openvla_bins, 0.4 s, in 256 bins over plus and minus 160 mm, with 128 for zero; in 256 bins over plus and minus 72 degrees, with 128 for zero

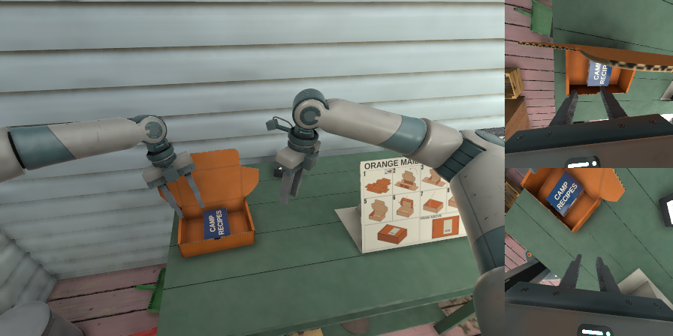R 104 79 619, -7 80 60, 69 -40 61, 36. L -187 122 655, 27 84 47, 87 -42 25, 55. Base. Camera 651, 0 -80 -60

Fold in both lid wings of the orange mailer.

90 75 175 130 79 99 72 69 100 93 104 125 79 75 128 128 128
